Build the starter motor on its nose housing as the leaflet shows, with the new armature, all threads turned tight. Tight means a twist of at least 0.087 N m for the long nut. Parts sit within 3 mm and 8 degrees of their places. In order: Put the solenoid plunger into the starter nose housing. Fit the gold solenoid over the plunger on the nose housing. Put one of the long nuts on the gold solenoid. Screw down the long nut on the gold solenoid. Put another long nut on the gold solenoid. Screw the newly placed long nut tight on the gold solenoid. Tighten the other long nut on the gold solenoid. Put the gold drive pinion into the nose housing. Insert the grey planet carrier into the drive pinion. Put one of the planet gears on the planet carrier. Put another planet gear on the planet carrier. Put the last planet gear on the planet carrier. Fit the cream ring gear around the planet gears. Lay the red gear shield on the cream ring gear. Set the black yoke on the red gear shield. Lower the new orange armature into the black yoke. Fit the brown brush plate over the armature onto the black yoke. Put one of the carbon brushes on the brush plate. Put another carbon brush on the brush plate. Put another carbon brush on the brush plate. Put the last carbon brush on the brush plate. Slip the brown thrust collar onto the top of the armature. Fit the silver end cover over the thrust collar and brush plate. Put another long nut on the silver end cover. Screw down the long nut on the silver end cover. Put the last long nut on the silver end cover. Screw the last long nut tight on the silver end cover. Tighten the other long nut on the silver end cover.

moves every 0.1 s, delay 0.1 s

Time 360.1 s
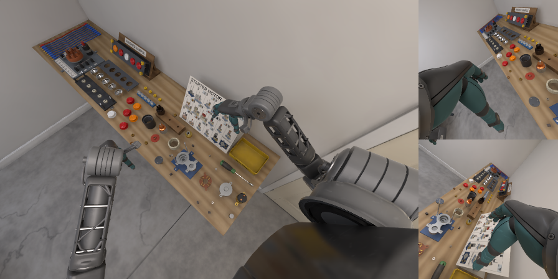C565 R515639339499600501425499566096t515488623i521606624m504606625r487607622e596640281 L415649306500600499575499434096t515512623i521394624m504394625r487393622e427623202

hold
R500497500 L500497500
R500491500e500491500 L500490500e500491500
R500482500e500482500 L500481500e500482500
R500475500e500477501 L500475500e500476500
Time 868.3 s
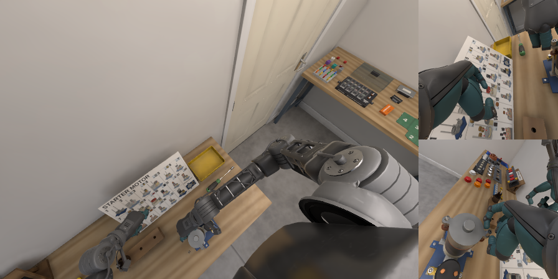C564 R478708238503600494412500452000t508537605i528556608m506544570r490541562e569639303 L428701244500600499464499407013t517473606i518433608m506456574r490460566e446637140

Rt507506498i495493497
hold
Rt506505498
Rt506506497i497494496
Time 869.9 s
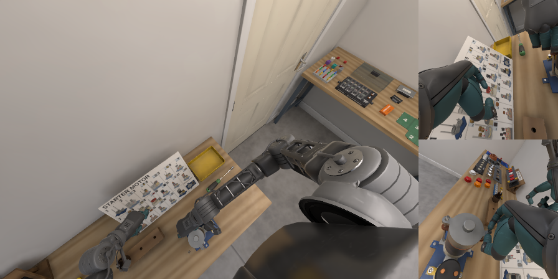C564 R478708238503600494412500452004t515534605i521561608m506544570r490541562e569639303 L428701244500600499464499407013t517473606i518433608m506456574r490460566e446637140

Rt494503500i505496500
Rt499505500i500494499
Rt505508499i496492498
Rt507509498i495491497
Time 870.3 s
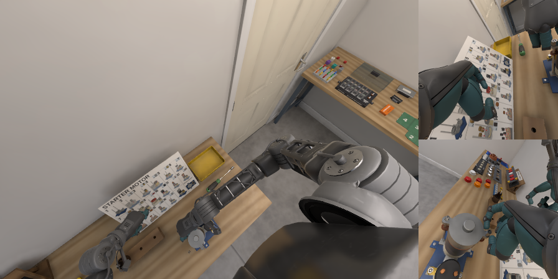C564 R478708238503600494412500452000t509538605i527555608m506544570r490541562e569639303 L428701244500600499464499407013t517473606i518433608m506456574r490460566e446637140

Rt506505498i496494497
hold
Rt507505497i496494496
Ri496494496
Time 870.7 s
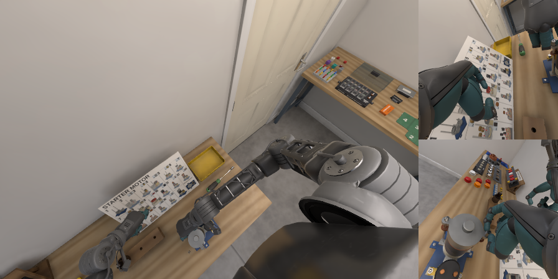C564 R478708238503600494412499452000t511538606i525554609m506544570r490541562e569639303 L428701244500600499464499407013t517473606i518433608m506456574r490460566e446637140

Rt507506496
Ri496494496
Rt506507495
hold
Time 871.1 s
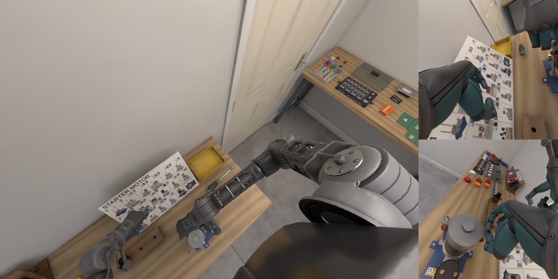C564 R478708238503600493412499452000t515537606i521556609m506544570r490541562e569639303 L428701244500600499464499407013t517473606i518433608m506456574r490460566e446637140

Rt504507496i499493496
Rt502498499i499501499
Rt502497499i499504499
Ri500505500
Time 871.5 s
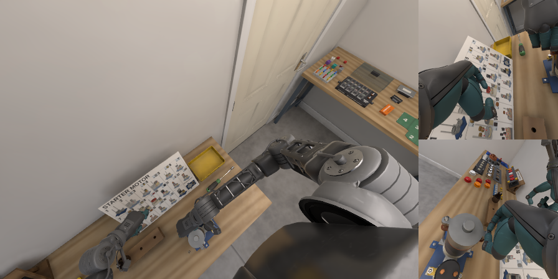C564 R478708238503600493412499452001t518535606i519558608m506544570r490541562e569639303 L428701244500600499464499407013t517473606i518433608m506456574r490460566e446637140

Rt497498500i502503500
Rt492500501i506500500
Rt490501501i509497500
Rt491503500i507496500
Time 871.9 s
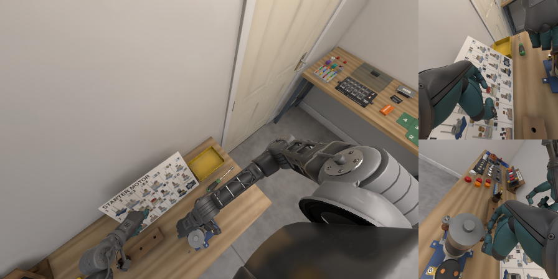C564 R478708238503600494412500452004t513534606i523561608m506544570r490541562e569639303 L428701244500600499464499407013t517473606i518433608m506456574r490460566e446637140

Rt497504499i502495499
Rt503507499i497493498
Rt507509498i495491497
Rt507506498
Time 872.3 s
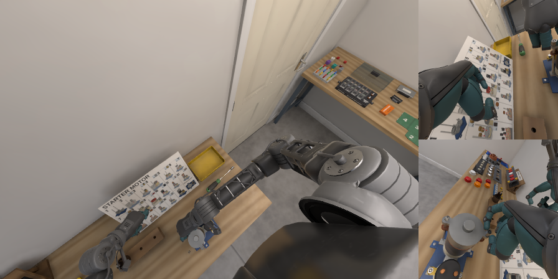C564 R478708238503600494412499452000t510539605i526555608m506544570r490541562e569639303 L428701244500600499464499407013t517473606i518433608m506456574r490460566e446637140

Rt506505498
hold
Ri496494496
hold
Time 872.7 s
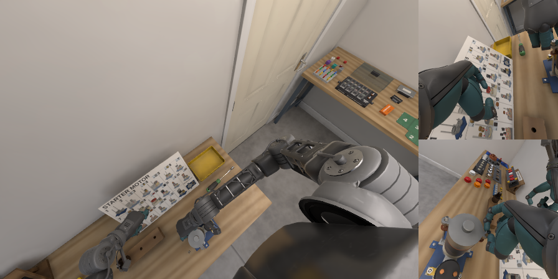C564 R478708238503600494412499452000t511538606i526554609m506544570r490541562e569639303 L428701244500600499464499407013t517473606i518433608m506456574r490460566e446637140

hold
Rt505506497i497494496
hold
hold
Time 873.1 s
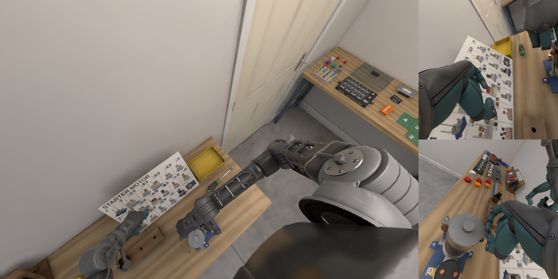C564 R478708238503600494412499452000t512538607i524556609m506544570r490541562e569639303 L428701244500600499464499407013t517473606i518433608m506456574r490460566e446637140

Rt503507496
Rt501503497i500497497
Rt498499499i502501499
Rt497497499i503503499
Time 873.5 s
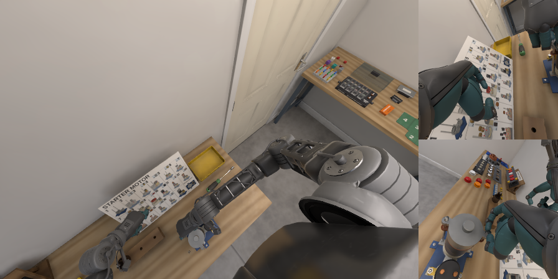C564 R478708238503600494412500452000t513538606i524556608m506544570r490541562e569639303 L428701244500600499464499407013t517473606i518433608m506456574r490460566e446637140

Rt499497500i501504500
Rt503497500i497504500
Rt506498500i494503500
Rt506498500i494501500
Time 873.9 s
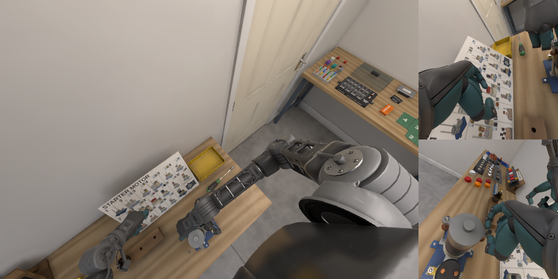C564 R478708238503600494412500452003t513534606i524561608m506544570r490541562e569639303 L428701244500600499464499407013t517473606i518433608m506456574r490460566e446637140

Rt499500500i501500500
Rt500498501i498501500m500499503r500499503
Rt501498501m500499504r500499504
Rt502499501i497500500 Lt501498500i500502500
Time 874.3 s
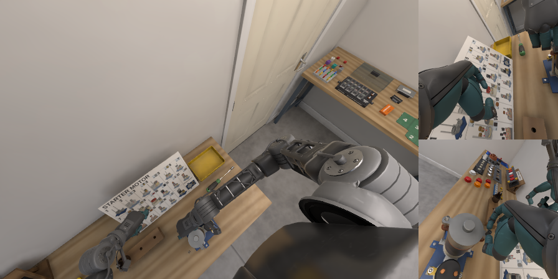C564 R478708238503600494412500452005t516533606i520562608m506543572r490540564e569639303 L428701244500600499464499407013t517473606i518433608m506456574r490460566e446637140

R499496507 L506507495500498499500i500502499
R499493517501500500500e500491514 L514515488500495499500t500499500i500501500
R499497531502500501500 L523525481500492499500t500499500i500502500
R498506542502500501500 L527530477500490499500i500500501
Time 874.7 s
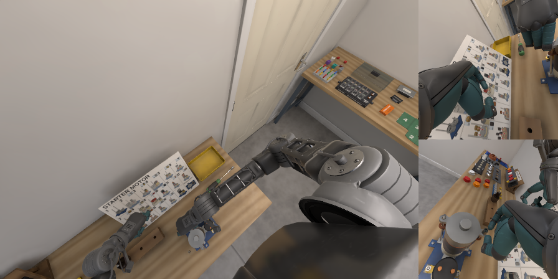C564 R478706242503600495412500452005t517532607i518562608m506543574r490540566e570636308 L432705241501600499469499405011t518471606i518435607m506456574r490460566e451637136

R498512550502500501500 L530533475500489498500
R497513552502500501500 L530533474500489499500
R498512547502500501500 L531534474500489499500t500501500
R498511540502500501500 L532534473500489499500
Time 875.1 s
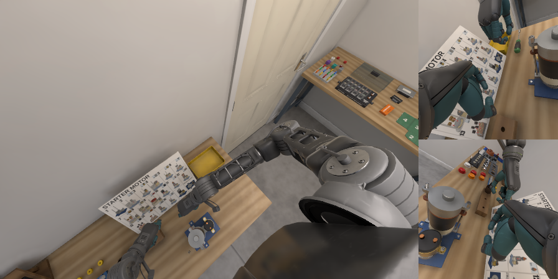C564 R476711263501600497412500452005t517532607i518562608m506543574r490540566e571629316 L445718230503600499484500401010t518471606i518435608m506456574r490460566e464637128

R498509532 L531534474500489499500
R498507525501500501500 L530534474500488498500e533498490
R499504515 L531534474500489498500e531498493
L531534473499489499500e531498495
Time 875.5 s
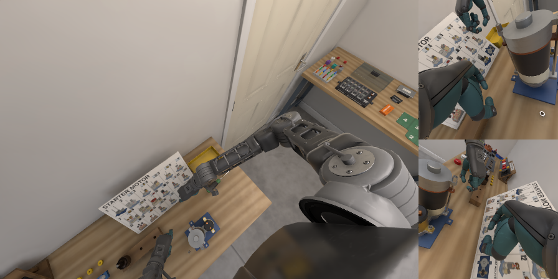C564 R475714275500600499412499452005t517532607i518562608m506543574r490540566e570626320 L458733219506600500500500400011t517471606i518435608m506456574r490460566e478637123

R500500500 L528531476499490499500e534499500
L524526480500491499500e531500502
L519521484500493499500e522500502
L515517487500495500500e513500501
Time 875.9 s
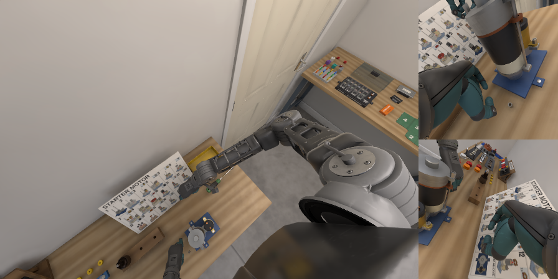C564 R476714276500600499412499452005t517532607i518562608m506543574r490540566e570626320 L469745210508600501514499401011t517471606i518435608m506456574r490460566e490636123

L507510492500497500500
hold
L500500500
hold
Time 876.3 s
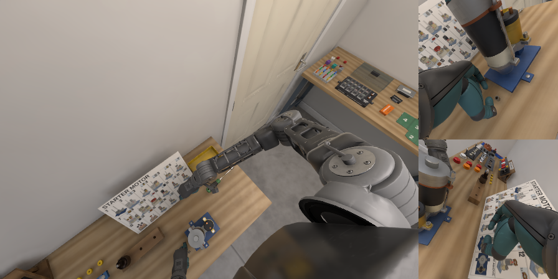C564 R475714276500600499412499452005t517532607i518562608m506543574r490540566e570625320 L472748207508600501518499402011t517471606i518435608m506456574r490460566e491636123

hold
hold
L502510501
L505519501
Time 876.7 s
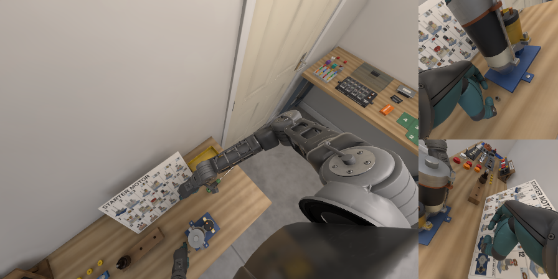C564 R476714276500600499412499452005t517532607i518562608m506543574r490540566e570625320 L472749207508600501518499402011t517471606i518435608m506456574r490460566e491637124

L504522501
L502519501
L500515500
L500512500
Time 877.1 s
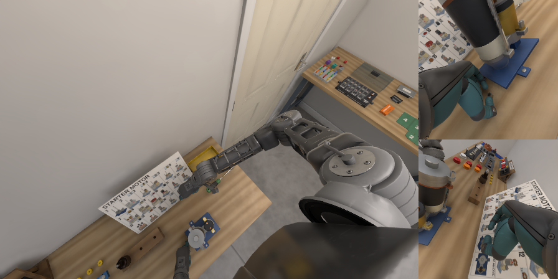C564 R475714276500600499412499452005t517532607i518562608m506543574r490540566e570626320 L474758207508600501518499402011t517471606i518435608m506456574r490460566e486640129

L500507499
hold
hold
Lt500495501i500505500
hold
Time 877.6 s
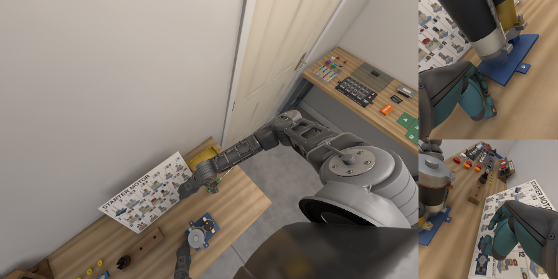C564 R476714276500600499412499452005t517532607i518562608m506543574r490540566e570625320 L474759207508600501518499402009t518470606i518436608m506456574r490460566e484640129

Lt500496500i501506500
Li501506500
Lt500499500i501506500
Lt500498500i500506500
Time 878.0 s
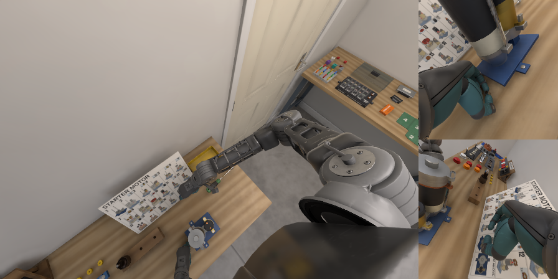C564 R476714276500600499412499452005t517532607i518562608m506543574r490540566e570625320 L474759207508600501518499402001t518466607i519443608m506456574r490460566e484640129

Lt500501499i500501499
Lt500499498i500502498m500500499r500500499
Lt501496497i501504497m500500497r500500497
Lt501494497i501505497
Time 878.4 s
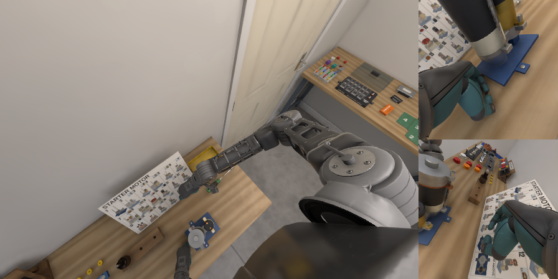C564 R476714276500600499412499452005t517532607i518562608m506543574r490540566e570625320 L474759207508600501518499402000t518466605i519445608m506456573r490460565e484640129

Lt501496498m500500497r500500497
Lt500495498i501506497m500500497r500500497
Lm500500497
Lm500500497r500500497
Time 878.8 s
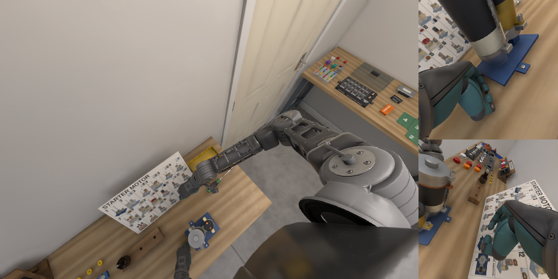C564 R476714276500600499412499452005t517532607i518562608m506543574r490540566e570625320 L474759207508600501518499402000t518465606i519444608m506456569r490460561e484640129

hold
L500498500m500500497r500499497
L500487500e512495493
L500473500m500500497e523489486
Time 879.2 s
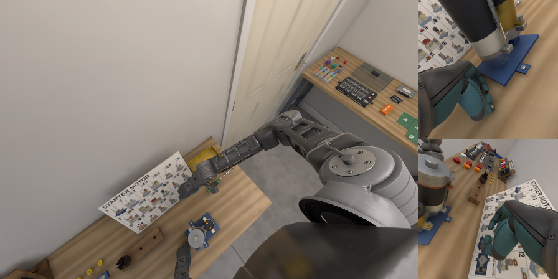C564 R475714276500600499412499452005t517532607i518562608m506543574r490540566e570625320 L473757207508600501518499402000t518465606i519444608m506456565r490459557e486640128

L500460499i501507497m500499498r500499499e532484481
L500451500e534481480
L499447500e533479481
L499446500m500499499r500499499e535479487
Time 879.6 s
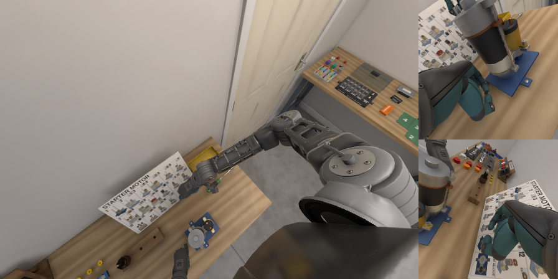C564 R476714276500600499412499452005t517532607i518562608m506543574r490540566e570625320 L474738207508600501518499402000t518465606i519445608m506455563r490458557e499632120

L499448500500502500500e529480488
L501451500500505500500e516482486
L502460501500510500500e495488483
L504469503500516500500e478493483
